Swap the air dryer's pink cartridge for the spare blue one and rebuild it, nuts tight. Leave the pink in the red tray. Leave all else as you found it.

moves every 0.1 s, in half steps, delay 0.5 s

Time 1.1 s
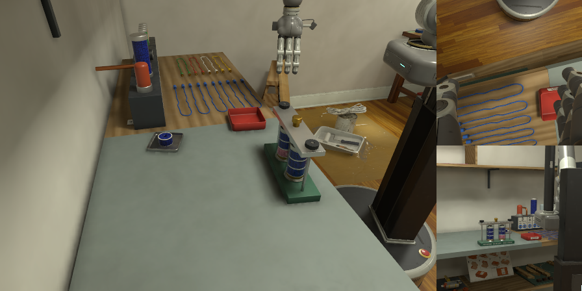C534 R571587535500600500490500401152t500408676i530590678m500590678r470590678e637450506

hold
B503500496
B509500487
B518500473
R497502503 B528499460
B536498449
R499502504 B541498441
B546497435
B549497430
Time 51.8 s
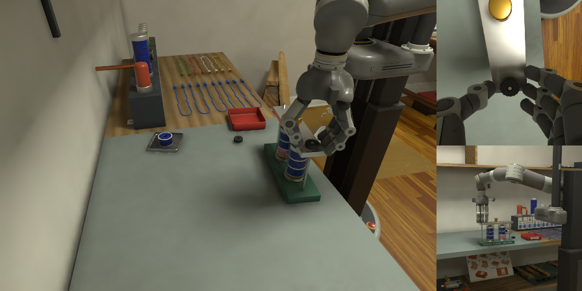C534 R557587387500600500600500496039t500468676i530530678m500530678r470530678e650509421

R500498500500392500500m500487496
R501498502500392500500t500518493i500493498m500483495r500493498
R503498503501390502500i500495499m500481495r500495499
R501498504501390502500e476448525
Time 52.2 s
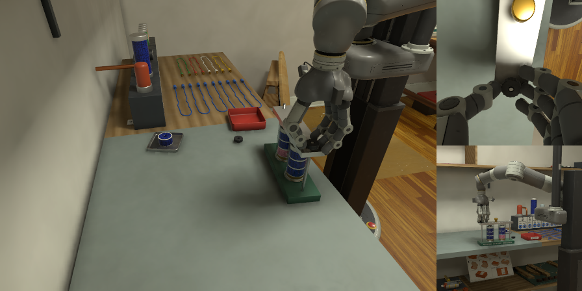C534 R557588387500600500597500526029t500476675i530523678m500528678r470523678e648504423

R501498504500392500500t500517494i500498500m500480495r500498500
R499498504500392500500t500518493i500498500r500498500
R498498507498390501500m500479494e466454528
R498500507498390501500t500518493i500498500m500478494r500498500
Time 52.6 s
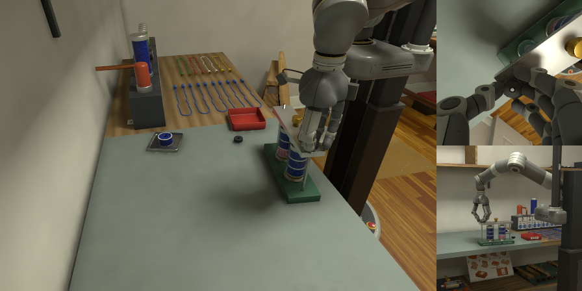C534 R557588386501600500546500589025t500480673i530514675m500528678r470514675e642491427

R497500505500392500500
R495498505500392500500
R495500503500390500500t500520492i500499499m500477493r500499499
R495500503500390500500e461474523
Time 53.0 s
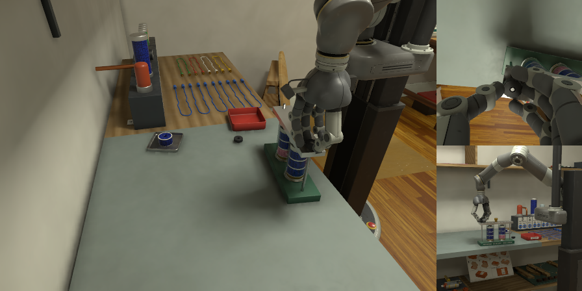C534 R558588386500600500465500594024t500481674i530511674m500528679r470511674e636480433

R492500502500392500500
R492500502500392500500
R492500500500390500500
R494500500500390500500e464486520
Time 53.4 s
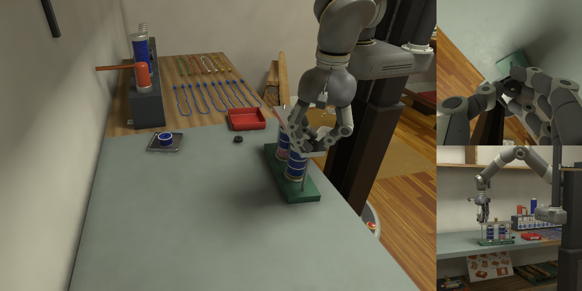C534 R559587387500600500407500536024t500480674i530509674m500528679r470509674e628471439

R493500498500390500500
R493502498499390498500
R493500498499390498500e465492518
R495500495498392501500
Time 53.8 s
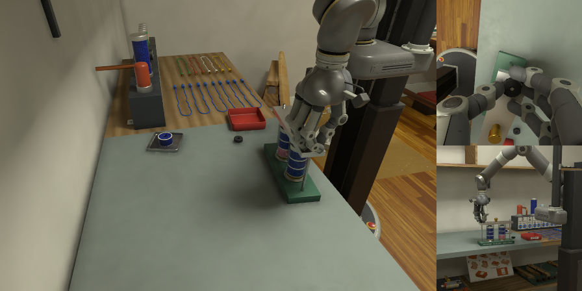C534 R559587388500600500411500455024t500480675i530508673m500528679r470508673e619466445

R497502495500392500500
R497500495500390500500t500519492i500500501m500478493r500500501
R498500494500390500500
R501502496500390500500e472500512
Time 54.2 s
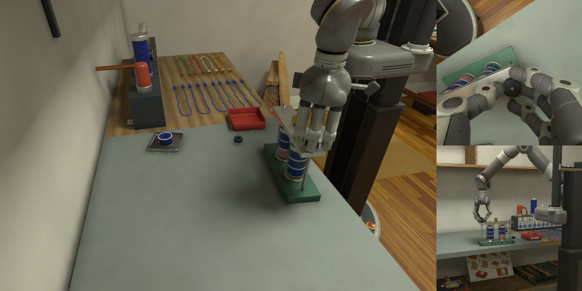C534 R558587388500600500475500403024t500480675i530508673m500528679r470508673e611462450

R501502496499400498500t500517493
R501500498499438498500t500516493i500501500r500501500
Rm500478493
R502502499500498500500t500515494m500479493
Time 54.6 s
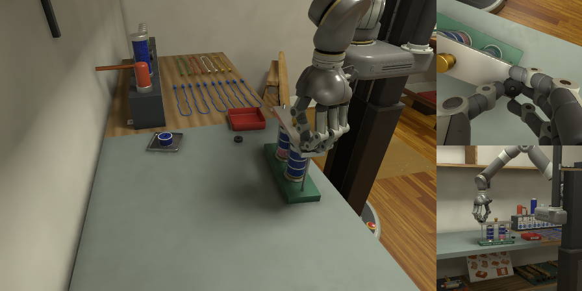C534 R557587388500600500555500416024t500481675i530508673m500528679r470508673e604461454

hold
Rt500511496m500484496
R504502499t500504499m500494499
R506502498502504499500t500499500m500501500r500501500
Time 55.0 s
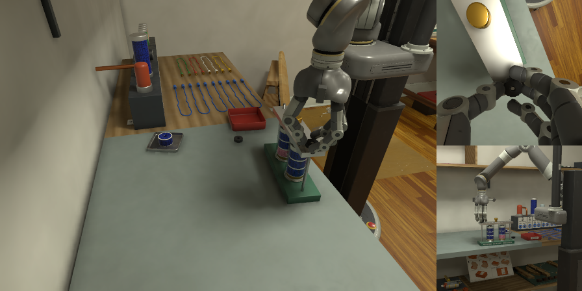C534 R556587387500600499596500470024t500481675i530508674m500528679r470508674e598461457

R506502498502514499500t500498500i500502500m500502500r500502500
R504502501500530500500t500498499i500504500m500504499r500504500
R504502501500562500500t500497499i500505500m500505499r500505500
R503502503500594500500t500490500i500516502m500507499r500516502e530504482
R502502501500606500500t500488500i500517503m500503499r500516503
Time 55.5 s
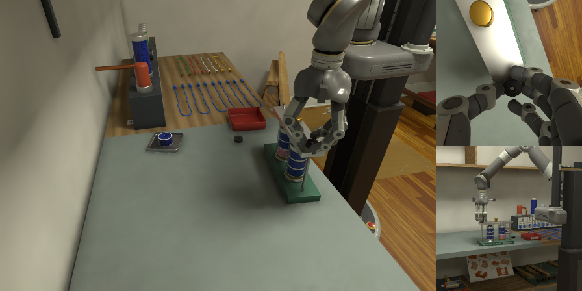C534 R557587387500600499596500471026t500479675i530509674m500528680r470509674e598461457

R502500499500608500500t500490501i500514503m500498500r500514503
R499498502500612500500t500496501
R499500502500612500500t500500501i500504501m500497500r500504501e534508480
R502500499500612500500
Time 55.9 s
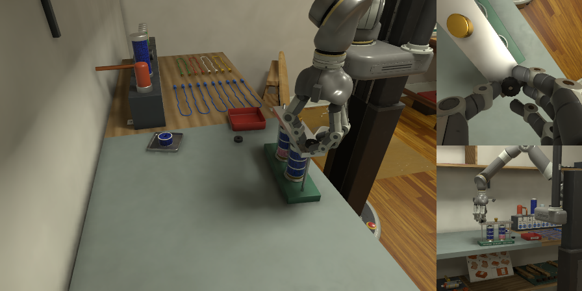C534 R557587387500600500580500440035t500475675i530514674m500533679r470514674e600461456

R502500499500614500500t500501500
R500500500500614500500e537514478
R500500500500614500500
R502500499500614500500
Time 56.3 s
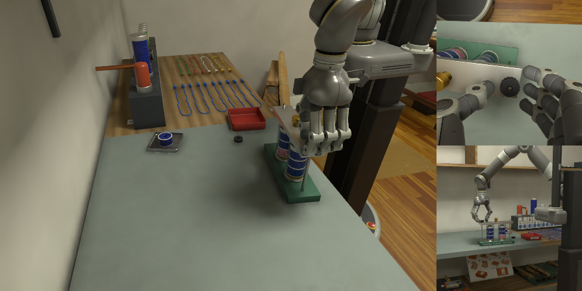C534 R557587387500600500508500400044t500465676i530530678m500533679r470530678e607462452

R502500499500612500500e539520475
R500500500500612500500
R500500500500614500500
R500500500500614500500e542532472
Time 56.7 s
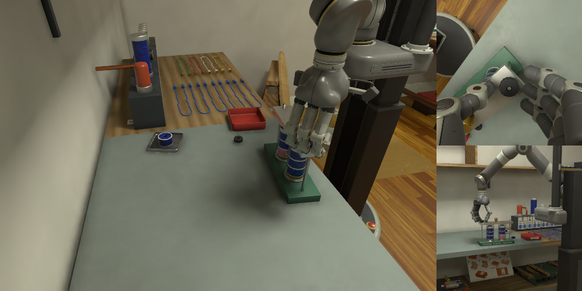C534 R557588387500600500428500430043t500466676i530531678m500532678r470531678e615464447

R498502501500612500500
R499502498500612500500
R500500500500612500500
R498500501500614500500e542548470
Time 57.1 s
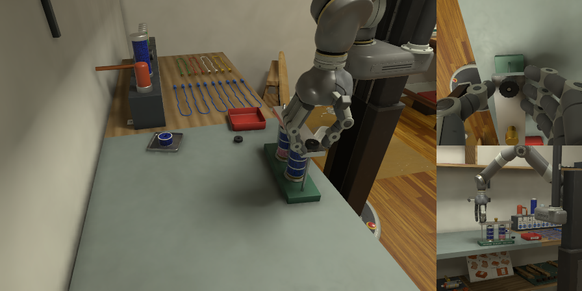C534 R558587387500600500401500510043t500466676i530531678m500532678r470531678e624469442

R498500501500614500500
R500500500502614499500
R499502502502612499500
R499502502500614500500
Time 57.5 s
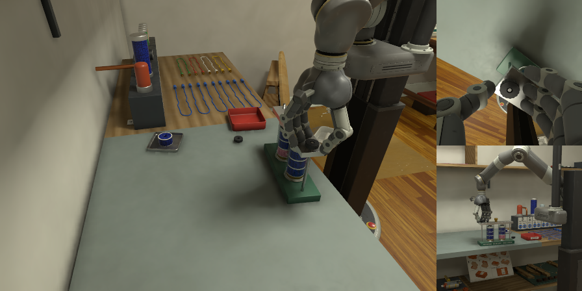C534 R558588387500600500444500583043t500466676i530531678m500532678r470531678e632476436

R498500501500614500500e531564475
R500500500500612500500
R500502500500608500500
R499502502500574500500
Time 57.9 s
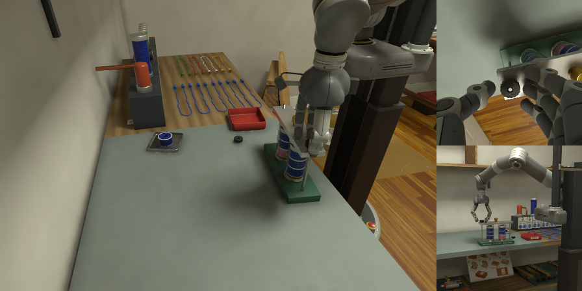C534 R557587387500600500528500596043t500466676i530531678m500532678r470531678e641487429

R499500502500528500500
hold
hold
R500500500t500503500i500498500m500497500r500498500
